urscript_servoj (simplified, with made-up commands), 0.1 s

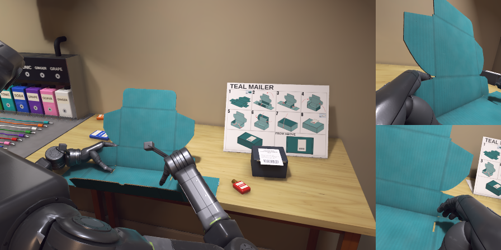R joints 56 28 -56 105 38 -57 59, 538 15 60, 9 51 -85, 96 20 22, 81, tips 16 -1 124, 21 97 126, 4 95 125, -12 96 121, -28 98 106. L joints 13 31 6 92 99 -47 -14, 536 267 32, 30 -83 -46, -89 -8 -45, 79, tips 19 -1 125, 20 -95 126, 4 -95 125, -13 -95 121, -27 -94 108. Torso joints 261. Base. Camera -130 -514 608, 76 51 -40, 55 -84 -2
right: servoj([0.9749, 0.4883, -0.9747, 1.8246, 0.6625, -0.9910, 1.0361])
right: rq_move(39)
right: set_thumb([0.016, -0.001, 0.124])
right: set_index([0.021, 0.097, 0.126])
right: set_middle([0.004, 0.095, 0.125])
right: set_ring([-0.012, 0.096, 0.121])
right: set_little([-0.028, 0.098, 0.106])
left: servoj([0.2271, 0.5490, 0.1101, 1.6052, 1.7219, -0.8211, -0.2522])
left: rq_move(45)
left: set_thumb([0.019, -0.001, 0.125])
left: set_index([0.020, -0.095, 0.126])
left: set_middle([0.004, -0.095, 0.125])
left: set_ring([-0.013, -0.095, 0.121])
left: set_little([-0.027, -0.094, 0.108])
set_torso([0.261])
set_base([0.000, 0.000, 0.0000])

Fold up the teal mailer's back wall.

right: servoj([0.8547, 0.6068, -0.8878, 1.8016, 0.7016, -0.7615, 1.0638])
right: rq_move(58)
right: set_thumb([0.015, 0.004, 0.124])
right: set_index([0.021, 0.093, 0.125])
right: set_middle([0.004, 0.090, 0.125])
right: set_ring([-0.012, 0.090, 0.121])
right: set_little([-0.028, 0.095, 0.107])
left: servoj([0.2201, 0.5297, 0.1112, 1.5859, 1.7305, -0.8278, -0.3024])
left: rq_move(20)
left: set_thumb([-0.001, 0.009, 0.121])
left: set_index([0.021, -0.094, 0.126])
left: set_little([-0.028, -0.096, 0.106])
